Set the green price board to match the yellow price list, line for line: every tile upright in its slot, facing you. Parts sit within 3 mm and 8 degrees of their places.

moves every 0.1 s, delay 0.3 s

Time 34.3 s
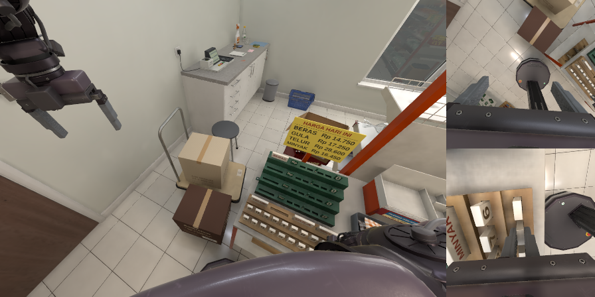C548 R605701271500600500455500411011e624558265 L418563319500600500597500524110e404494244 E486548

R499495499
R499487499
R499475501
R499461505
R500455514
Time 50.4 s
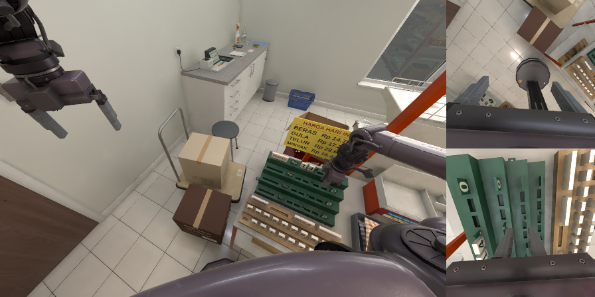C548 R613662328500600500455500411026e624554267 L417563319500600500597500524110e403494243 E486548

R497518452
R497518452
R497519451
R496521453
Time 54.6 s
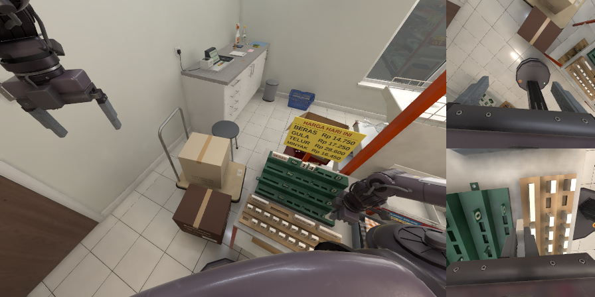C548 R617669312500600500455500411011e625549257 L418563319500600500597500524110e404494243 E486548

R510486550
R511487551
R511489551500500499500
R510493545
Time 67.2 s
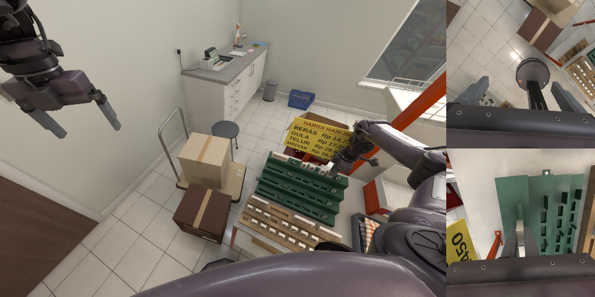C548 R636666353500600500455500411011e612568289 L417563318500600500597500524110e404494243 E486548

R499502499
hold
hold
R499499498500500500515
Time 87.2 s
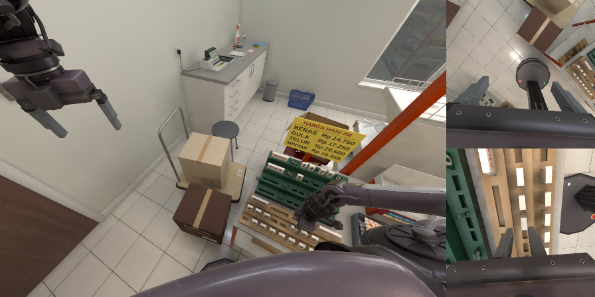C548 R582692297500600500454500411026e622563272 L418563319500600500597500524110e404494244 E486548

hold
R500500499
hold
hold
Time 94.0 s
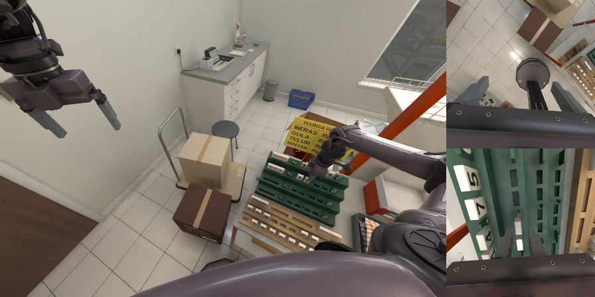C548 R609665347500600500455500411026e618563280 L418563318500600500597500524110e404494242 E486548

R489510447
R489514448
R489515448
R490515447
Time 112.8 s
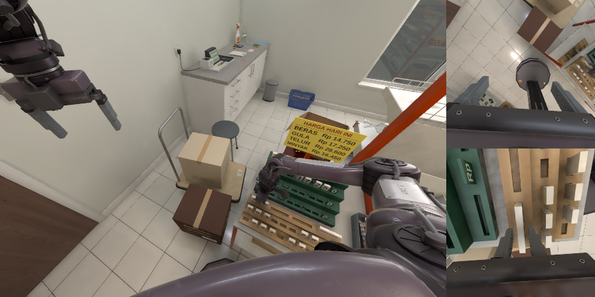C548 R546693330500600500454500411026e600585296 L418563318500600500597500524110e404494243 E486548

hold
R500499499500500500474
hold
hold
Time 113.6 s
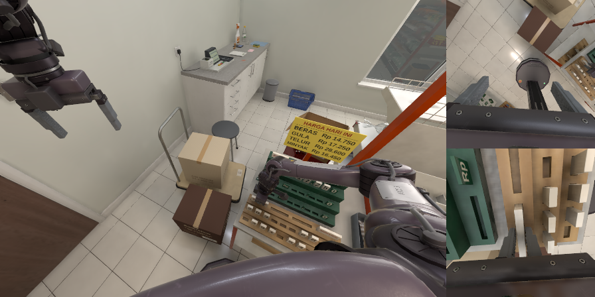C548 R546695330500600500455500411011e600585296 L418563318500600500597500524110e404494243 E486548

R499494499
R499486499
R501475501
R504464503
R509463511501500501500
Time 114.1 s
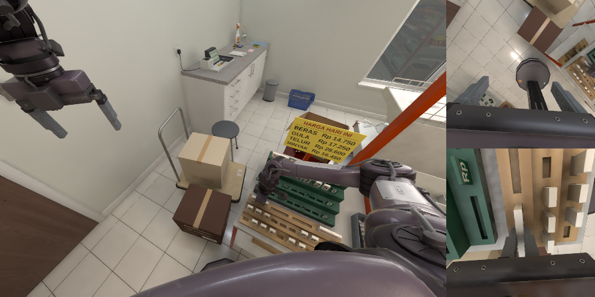C548 R546693330500600500455500411011e600584296 L418563318500600500597500524110e404494243 E486548

R516471522501500502500e508481501
R522481531501500503500e505487501
R525488535502500503500e503492500
R526495535502500503500
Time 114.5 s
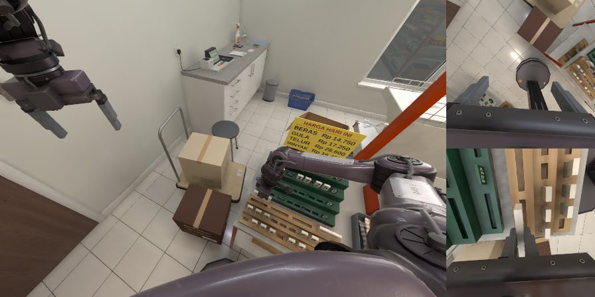C548 R550678336498600501454500411011e605577295 L418563318500600500597500524110e404494243 E486548

R526499536502500503500
R522506529502500503500
R515512520
R508514511
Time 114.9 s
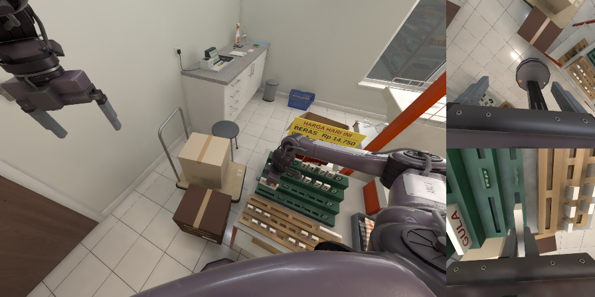C548 R560676350494600503455500411011e606574295 L418563318500600500597500524110e404494243 E486548

R503511503
R501507499
R499502498
hold
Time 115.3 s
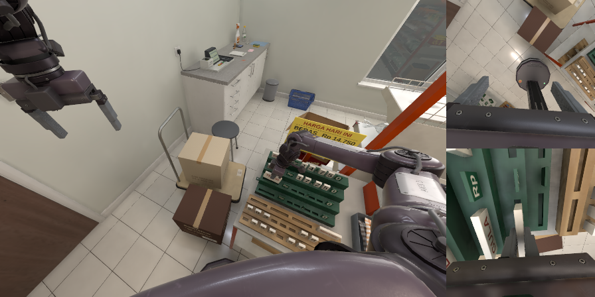C548 R566681358492600504454500411011e603577297 L418563318500600500597500524110e404494243 E486548

hold
hold
R499500499
R500503499
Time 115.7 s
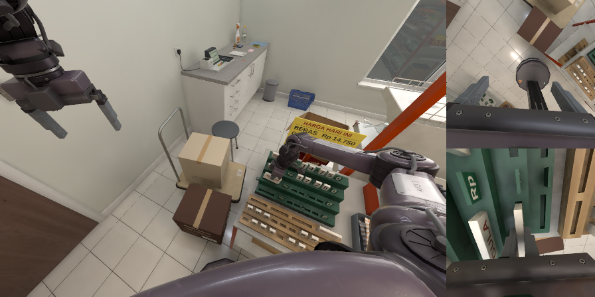C548 R566682358492600504454500411011e603577297 L418563318500600500597500524110e404494243 E486548

R500505498
R500504498
R501503498
R501503498500500499500
R500504498499500498500
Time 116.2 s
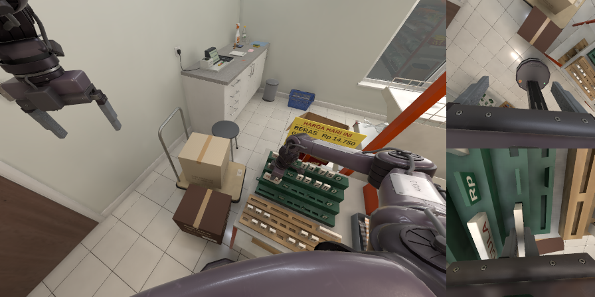C548 R566684358492600504455500411011e602578297 L418563318500600500597500524110e404494243 E486548

R498504499498500496500
R498503499497500495500
R498502500498500495500
R498502500499500496500
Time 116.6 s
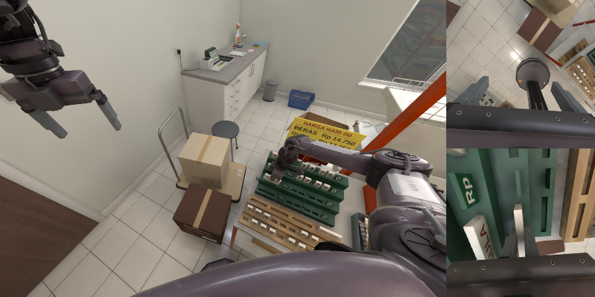C548 R566686358494600503455500411011e600579299 L418563318500600500597500524110e404494243 E486548

R499503499
hold
hold
hold
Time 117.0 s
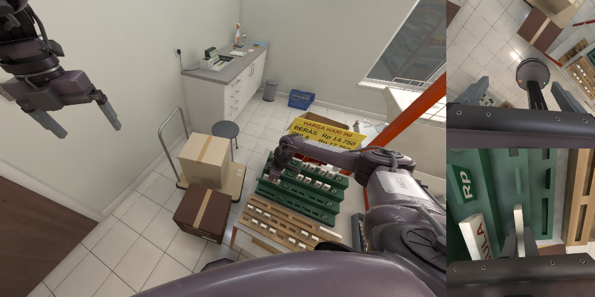C548 R566688358500600500455500411011e596581301 L418563318500600500597500524110e404494243 E486548

R499499499500500500515
hold
hold
hold
hold
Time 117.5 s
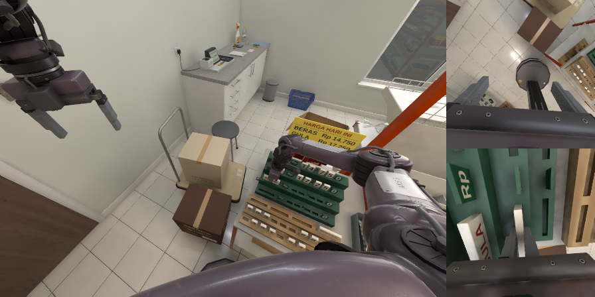C548 R566688358500600500455500411011e596581301 L418563318500600500597500524110e404494243 E486548

R500494498
R500486498
R497474496
R493463492
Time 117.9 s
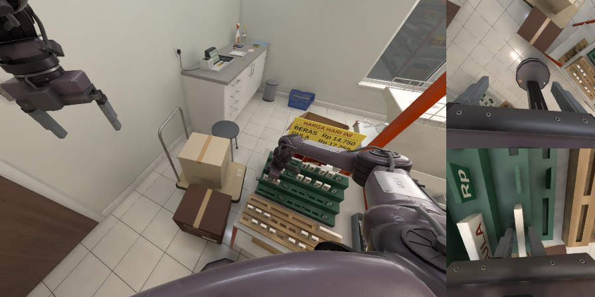C548 R566688358500600500455500411026e597580301 L418563318500600500597500524110e404494243 E486548

R485467483
R475483471
R468497465e501501499
R467505464e498504501
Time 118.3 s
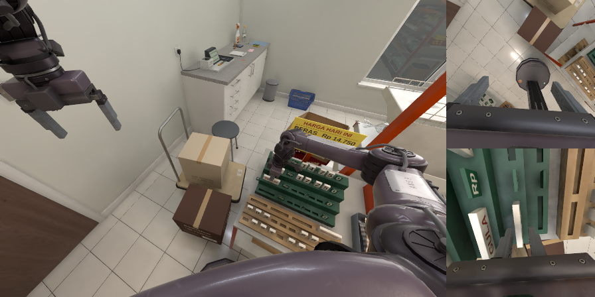C548 R564676356500600501454501411026e602575298 L418563318500600500597500524110e404494243 E486548

R467508464
R467510464
R467510465
R468511464
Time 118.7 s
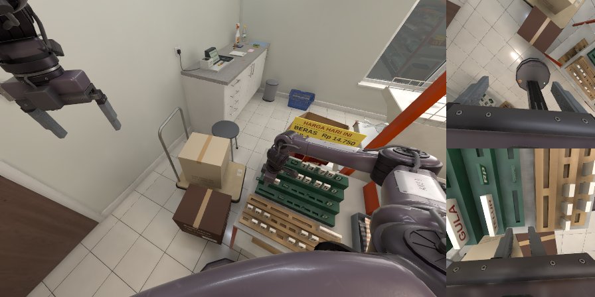C548 R551675341500600501454501411026e603577298 L418563318500600500597500524110e404494243 E486548

R474518469
R481530478
R489535488
R496533495
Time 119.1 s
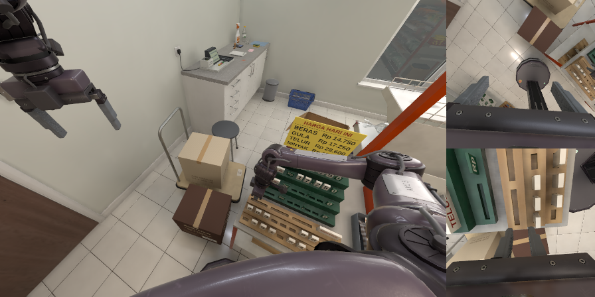C548 R537680326500600500455500411026e598583299 L418563318500600500597500524110e404494243 E486548

R500525499
R501515500
R501507499e496500502
R500502499
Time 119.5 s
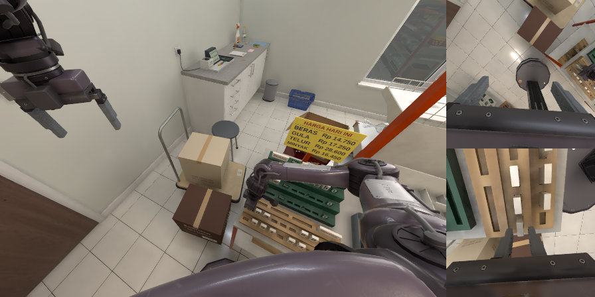C548 R533695322501600500455500411026e594590299 L418563318500600500597500524110e404494243 E486548

hold
hold
R500499499500500500474
hold
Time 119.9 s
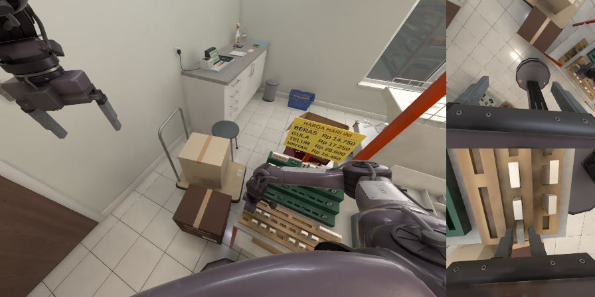C548 R533698322500600500455500411026e593590299 L418563318500600500597500524110e404494243 E486548

hold
hold
hold
hold
hold
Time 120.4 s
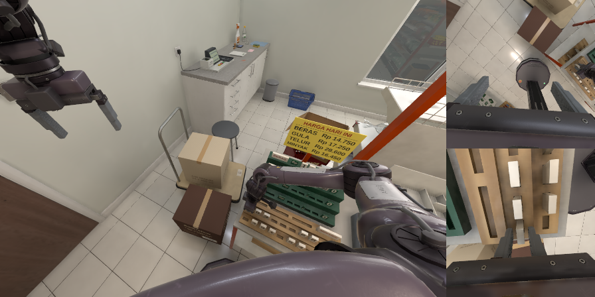C548 R533698322500600500455500411018e593590299 L418563318500600500597500524110e404494243 E486548

R500494499
R500485499
R501470499
R503456500
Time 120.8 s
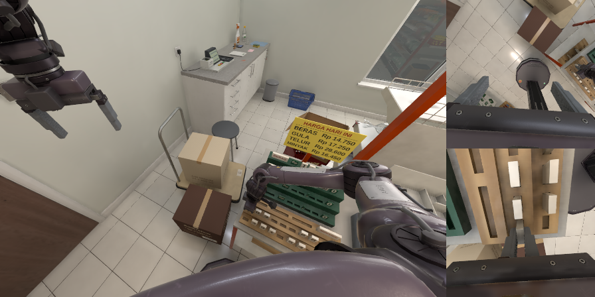C548 R533697322500600500455500411011e593590299 L418563318500600500597500524110e404494243 E486548

R513453504
R526459508
R538469512
R546479514
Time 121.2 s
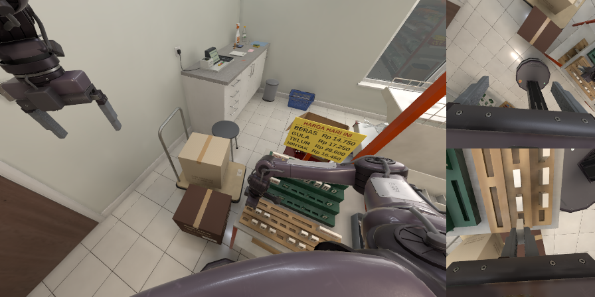C548 R535681323500600501455501411011e599583298 L418563318500600500597500524110e404494243 E486548

R549487515
R550491516
R550492517
R550493516
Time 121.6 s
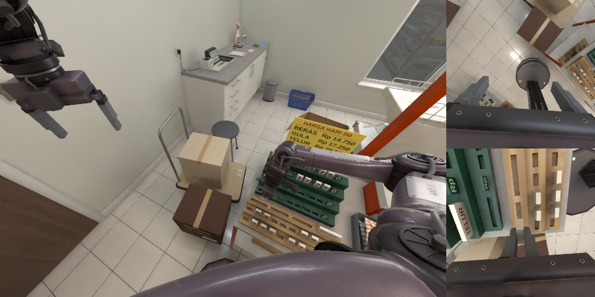C548 R557670330500600500455500411011e610573290 L418563318500600500597500524110e404494243 E486548

R550494516
R550495516
R547504515
R542516514
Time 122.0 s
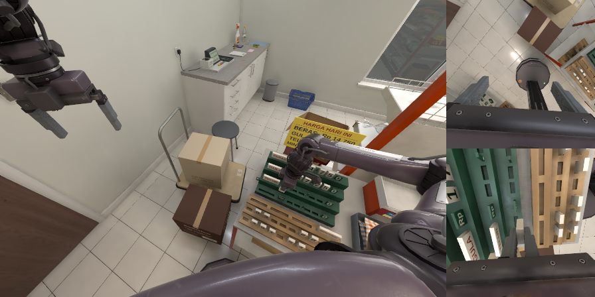C548 R576668337500600500455500411011e616567283 L418563318500600500597500524110e404494243 E486548

R529526509e494508509
R512531503e492510511
R501526500
R498517498
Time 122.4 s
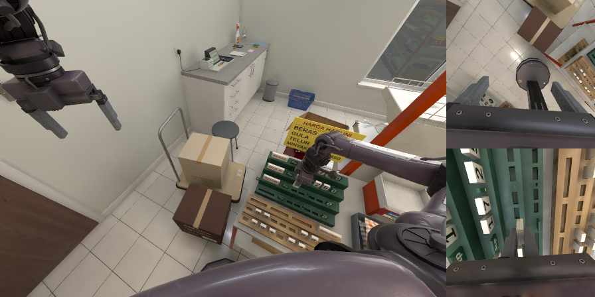C548 R594674343500600499455499411011e616567283 L418563319500600500597500524110e404494243 E486548

R498508498
hold
R500499499
hold
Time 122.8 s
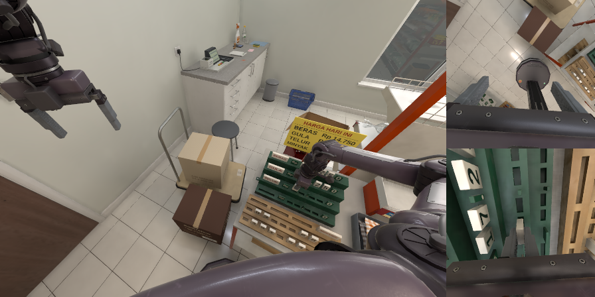C548 R595683343500600500455500411011e614570285 L418563318500600500597500524110e404494243 E486548

hold
R499497499
R499495499
hold
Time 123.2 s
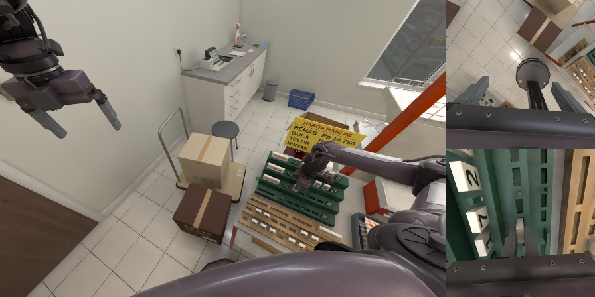C548 R595683343500600500455500411011e614570285 L418563318500600500597500524110e404494243 E486548

R499498498499500499500
hold
R499499499500500499500
hold
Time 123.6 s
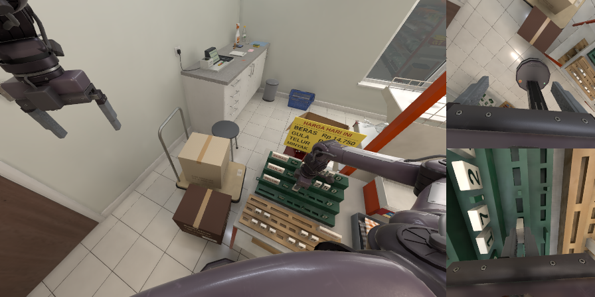C548 R595682343501600500455500411011e614570285 L418563318500600500597500524110e404494243 E486548

hold
hold
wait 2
R499499498
hold
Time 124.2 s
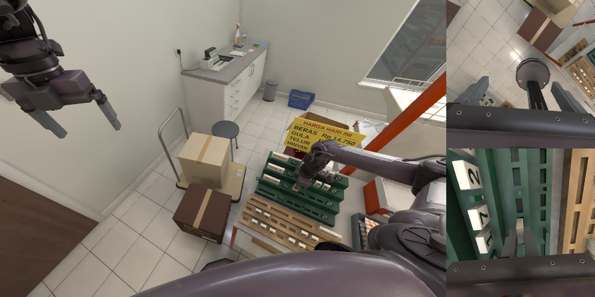C548 R594682343501600499455500411011e614570286 L418563318500600500597500524110e404494243 E486548

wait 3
R500500498
R500502498
R500504499
R499505499
R498505499
R499505499
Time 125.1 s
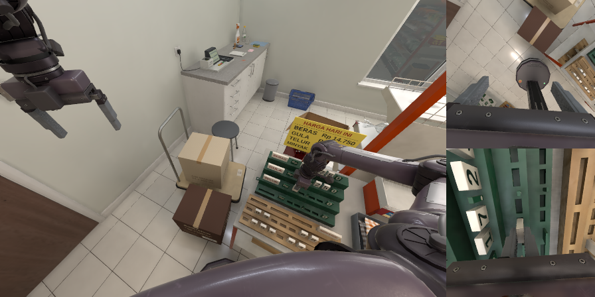C548 R595683343502600499455500411011e614571286 L418563318500600500597500524110e404494243 E486548

R499505499
R500504498
R500503498
hold
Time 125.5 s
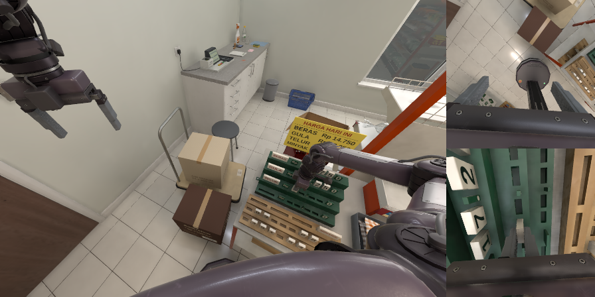C548 R594686343501600499455500411011e613572286 L418563318500600500597500524110e404494243 E486548

R499500499
hold
hold
R499499499500500500515
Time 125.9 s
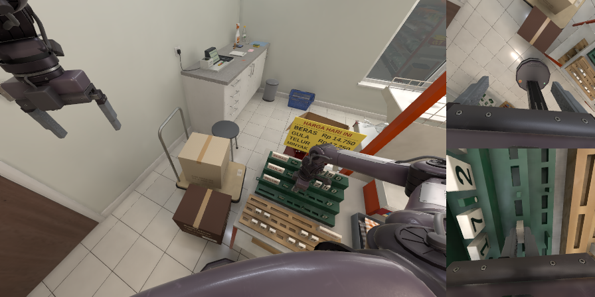C548 R595687343502600499455500411011e613573287 L418563318500600500597500524110e404494243 E486548

hold
hold
hold
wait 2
R499495498
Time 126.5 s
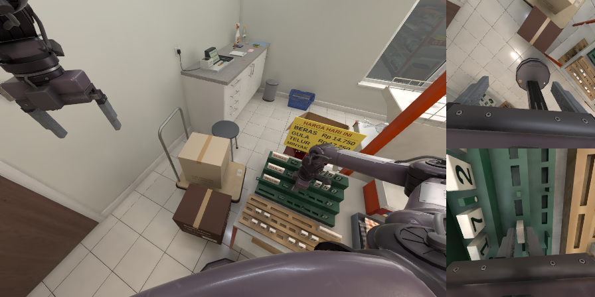C548 R594687343501600499455500411026e613573287 L418563318500600500597500524110e404494243 E486548

R500486499
R500474496
R501463488
R502464475
R505479459
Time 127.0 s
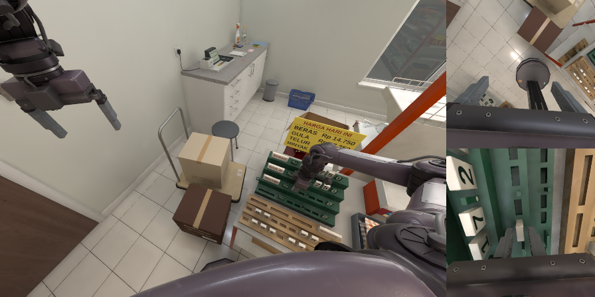C548 R595683343501600499455500411026e615570285 L418563318500600500597500524110e404494243 E486548

R506494448
R506502446500500501500
R505505447
R505507447
